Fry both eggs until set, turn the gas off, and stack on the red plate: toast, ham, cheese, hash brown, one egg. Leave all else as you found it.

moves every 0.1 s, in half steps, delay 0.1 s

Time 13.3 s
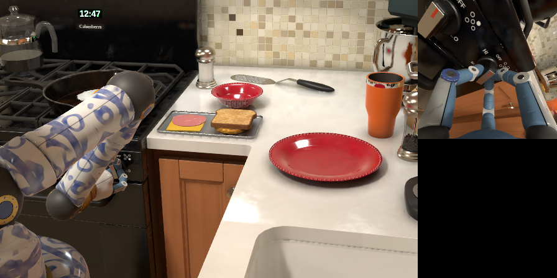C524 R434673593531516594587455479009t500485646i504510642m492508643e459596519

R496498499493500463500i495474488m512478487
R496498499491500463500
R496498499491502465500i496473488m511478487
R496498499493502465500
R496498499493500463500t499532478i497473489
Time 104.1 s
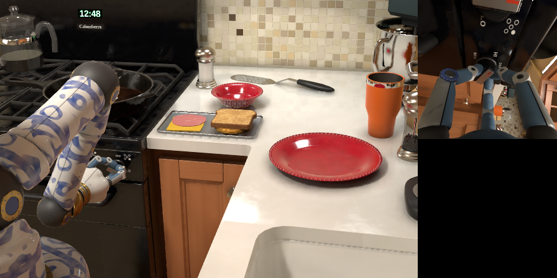C524 R433672593539507592536407491009t500484646i505508642m492507643e441593529

Rt499534476
Rt499534476
Rt499534476
Rt499534476
Rt499534476
Rt499534476
Rt499534476
Rt499534476
Rt499534476
Rt499534476
Rt499534476
Rt499534476
Rt499534476
Rt499534476
Rt499534476
Rt499534476
Rt499534476
Rt499534476
Rt499534476
Rt499534476
Rt499534476
Rt499534476
Rt499534476
Rt499534476
Rt499534476
Rt499534476
Rt499534476
Rt499534476
Rt499534476
Rt499534476
Rt499534476
Rt499534476
Rt499534476
Rt499534476
Rt499534476
Rt499534476
Rt499534476
Rt499534476
Rt499534476
Rt499534476
Rt499534476
Rt499534476
Rt499534476
Rt499534476
Rt499534476
Rt499534476
Rt499534476
Rt499534476
Rt499534476
Rt499534476
Rt499534476
Rt499534476
Rt499534476
Rt499534476
Rt499534476
Rt499534476
Rt499534476
Rt499534476
Rt499534476
Rt499534476
Rt499534476
Rt499534476
Rt499534476
Rt499534476
Rt499534476
Rt499534476
Rt499534476
Rt499534476
Rt499534476
Rt499534476
Rt499534476
Rt499534476
Rt499534476
Rt499534476
Rt499534476
Rt499534476
Rt499534476
Rt499534476
Rt499534476
Rt499534476
Rt499534476
Rt499534476
Rt499534476
Rt499534476
Rt499534476
Rt499534476
Rt499534476
Rt499534476
Rt499534476
Rt499534476
Rt499534476
Rt499534476
Rt499534476
Rt499534476
Rt499534476
Rt499534476
Rt499534476
Rt499534476
Rt499534476
Rt499534476
Rt499534476
Rt499534476
Rt499534476
Rt499534476
Rt499534476
Rt499534476
Rt499534476
Rt499534476
Rt499534476
Rt499534476
Rt499534476
Rt499534476
Rt499534476
Rt499534476
Rt499534476
Rt499534476
Rt499534476
Rt499534476
Rt499534476
Rt499534476
Rt499534476
Rt499534476
Rt499534476
Rt499534476
Rt499534476
Rt499534476
Rt499534476
Rt499534476
Rt499534476
Rt499534476
Rt499534476
Rt499534476
Rt499534476
Rt499534476
Rt499534476
Rt499534476
Rt499534476
Rt499534476
Rt499534476
Rt499534476
Rt499534476
Rt499534476
Rt499534476
Rt499534476
Rt499534476
Rt499534476
Rt499534476
Rt499534476
Rt499534476
Rt499534476
Rt499534476
Rt499534476
Rt499534476
Rt499534476
Rt499534476
Rt499534476
Rt499534476
Rt499534476
Rt499534475
Rt499534475
Rt499534476
Rt499534476
Rt499534476
Rt499534475
Rt499534475
Rt499534476
Rt499534476
Rt499534476
Rt499534475
Rt499534475
Rt499534475
Rt499534476
Rt499534476
Rt499534475
Rt499534475
Rt499534475
Rt499534476
Rt499534476
Rt499534475
Rt499534475
Rt499534475
Rt499534476
Rt499534476
Rt499534475
Rt499534475
Rt499534475
Rt499534475
Rt499534476
Rt499534476
Rt499534475
Rt499534475
Rt499534475
Rt499534475
Rt499534475
Rt499534475
Rt499534475
Rt499534476
Rt499534476
Rt499534475
Rt499534475
Rt499534475
Rt499534475
Rt499534475
Rt499534475
Rt499534475
Rt499534476
Rt499534476
Rt499534475
Rt499534475
Rt499534475
Rt499534475
Rt499534475
Rt499534475
Rt499534475
Rt499534476
Rt499534476
Rt499534475
Rt499534475
Rt499534475
Rt499534475
Rt499534475
Rt499534475
Rt499534475
Rt499534475
Rt499534475
Rt499534475
Rt499534476
Rt499534476
Rt499534475
Rt499534475
Rt499534475
Rt499534475
Rt499534475
Rt499534475
Rt499534475
Rt499534475
Rt499534475
Rt499534475
Rt499534475
Rt499534475
Rt499534475
Rt499534475
Rt499534475
Rt499534475
Rt499534475
Rt499534475
Rt499534475
Rt499534475
Rt499534475
Rt499534475
Rt499534475
Rt499534475
Rt499534475
Rt499534475
Rt499534475
Rt499534476
Rt499534476
Rt499534475
Rt499534475
Rt499534475
Rt499534475
Rt499534475
Rt499534475
Rt499534475
Rt499534475
Rt499534475
Rt499534475
Rt499534475
Rt499534475
Rt499534475
Rt499534475
Rt499534475
Rt499534475
Rt499534475
Rt499534475
Rt499534475
Rt499534475
Rt499534475
Rt499534475
Rt499534475
Rt499534475
Rt499534475
Rt499534475
Rt499534475
Rt499534475
Rt499534475
Rt499534475
Rt499534475
Rt499534475
Rt499534475
Rt499534475
Rt499534475
Rt499534475
Rt499534475
Rt499534475
Rt499534475
Rt499534475
Rt499534475
Rt499534475
Rt499534475
Rt499534475
Rt499534475
Rt499534475
Rt499534475
Rt499534475
Rt499534475
Rt499534475
Rt499534475
Rt499534475
Rt499534475
Rt499534475
Rt499534475
Rt499534475
Rt499534475
Rt499534475
Rt499534475
Rt499534475
Rt499534475
Rt499534475
Rt499534475
Rt499534475
Rt499534475
Rt499534475
Rt499534475
Rt499534475
Rt499534475
Rt499534475
Rt499534475
Rt499534475
Rt499534475
Rt499534475
Rt499534475
Rt499534475
Rt499534475
Rt499534475
Rt499534475
Rt499534475
Rt499534475
Rt499534475
Rt499534475
Rt499534475
Rt499534475
Rt499534475
Rt499534475
Rt499534475
Rt499534475
Rt499534475
Rt499534475
Rt499534475
Rt499534475
Rt499534475
Rt499534475
Rt499534475
Rt499534475
Rt499534475
Rt499534475
Rt499534475
Rt499534475
Rt499534475
Rt499534475
Rt499534475
Rt499534475
Rt499534475
Rt499534475
Rt499534475
Rt499534475
Rt499534475
Rt499534475
Rt499534475
Rt499534475
Rt499534475
Rt499534475
Rt499534475
Rt499534475
Rt499534475
Rt499534475
Rt499534475
Rt499534475
Rt499534475
Rt499534475
Rt499534475
Rt499534475
Rt499534475
Rt499534475
Rt499534475
Rt499534475
Rt499534475
Rt499534475
Rt499534475
Rt499534475
Rt499534475
Rt499534475
Rt499534475
Rt499534475
Rt499534475
Rt499534475
Rt499534475
Rt499534475
Rt499534475
Rt499534475
Rt499534475
Rt499534475
Rt499534475
Rt499534475
Rt499534475
Rt499534475
Rt499534475
Rt499534475
Rt499534475
Rt499534475
Rt499534475
Rt499534475
Rt499534475
Rt499534475
Rt499534475
Rt499534475
Rt499534475
Rt499534475
Rt499534475
Rt499534475
Rt499534475
Rt499534475
Rt499534475
Rt499534475
Rt499534475
Rt499534475
Rt499534475
Rt499534475
Rt499534475
Rt499534475
Rt499534475
Rt499534475
Rt499534475
Rt499534475
Rt499534475
Rt499534475
Rt499534475
Rt499534475
Rt499534475
Rt499534475
Rt499534475
Rt499534475
Rt499534475
Rt499534475
Rt499534475
Rt499534475
Rt499534475
Rt499534475
Rt499534475
Rt499534475
Rt499534475
Rt499534475
Rt499534475
Rt499534475
Rt499534475
Rt499534475
Rt499534475
Rt499534475
Rt499534475
Rt499534475
Rt499534475
Rt499534475
Rt499534475
Rt499534475
Rt499534475
Rt499534475
Rt499534475
Rt499534475
Rt499534475
Rt499534475
Rt499534475
Rt499534475
Rt499534475
Rt499534475
Rt499534475
Rt499534475
Rt499534475
Rt499534475
Rt499534475
Rt499534475
Rt499534475
Rt499534475
Rt499534475
Rt499534475
Rt499534475
Rt499534475
Rt499534475
Rt499534475
Rt499534475
Rt499534475
Rt499534475
Rt499534475
Rt499534475
Rt499534475
Rt499534475
Rt499534475
Rt499534475
Rt499534475
Rt499534475
Rt499534475
Rt499534475
Rt499534475
Rt499534475
Rt499534475
Rt499534475
Rt499534475
Rt499534475
Rt499534475
Rt499534475
Rt499534475
Rt499534475
Rt499534475
Rt499534475
Rt499534475
Rt499534475
Rt499534475
Rt499534475
Rt499534475
Rt499534475
Rt499534475
Rt499534475
Rt499534475
Rt499534475
Rt499534475
Rt499534475
Rt499534475
Rt499534475
Rt499534475
Rt499534475
Rt499534475
Rt499534475
Rt499534475
Rt499534475
Rt499534475
Rt499534475
Rt499534475
Rt499534475
Rt499534475
Rt499534475
Rt499534475
Rt499534475
Rt499534475
Rt499534475
Rt499534475
Rt499534475
Rt499534475
Rt499534475
Rt499534475
Rt499534475
Rt499534475
Rt499534475
Rt499534475
Rt499534475
Rt499534475
Rt499534475
Rt499534475
Rt499534475
Rt499534475
Rt499534475
Rt499534475
Rt499534475
Rt499534475
Rt499534475
Rt499534475
Rt499534475
Rt499534475
Rt499534475
Rt499534475
Rt499534475
Rt499534475
Rt499534475
Rt499534475
Rt499534475
Rt499534475
Rt499534475
Rt499534475
Rt499534475
Rt499534475
Rt499534475
Rt499534475
Rt499534475
Rt499534475
Rt499534475
Rt499534475
Rt499534475
Rt499534475
Rt499534475
Rt499534475
Rt499534475
Rt499534475
Rt499534475
Rt499534475
Rt499534475
Rt499534475
Rt499534475
Rt499534475
Rt499534475
Rt499534475
Rt499534475
Rt499534475
